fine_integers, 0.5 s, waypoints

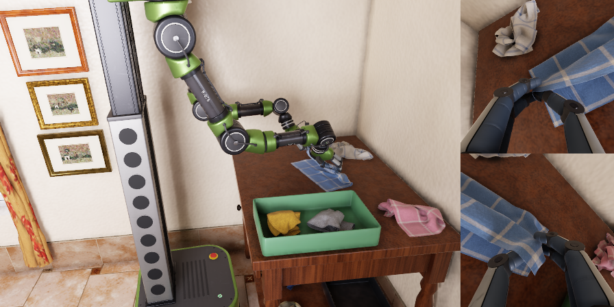R 679 -108 840, 63 12 -77, 60 -70 39, 0, tips 0 -1 141, 12 3 144, -12 7 146. L 637 125 840, 63 11 -77, -31 -87 -39, 0, tips 0 3 144, 12 -2 146, -12 -1 146. Base. Camera 90 -1291 1542, 12 89 -43, 99 -15 -5
67852,-10756,84018,25719,11392,9948,0,0,-89,14062,1152,306,14396,-1151,708,14569,63699,12513,83994,-26437,6350,-9073,0,0,287,14447,1152,-190,14647,-1151,-78,14596,0,0,0

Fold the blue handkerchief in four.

67422,-10886,83697,25812,11833,9311,57,0,1873,12713,1152,-1378,13397,-1152,-1494,13368,62758,12320,83490,-26653,6472,-8463,0,0,-2617,12395,1152,2292,13130,-1151,2243,13124,0,-2,-5
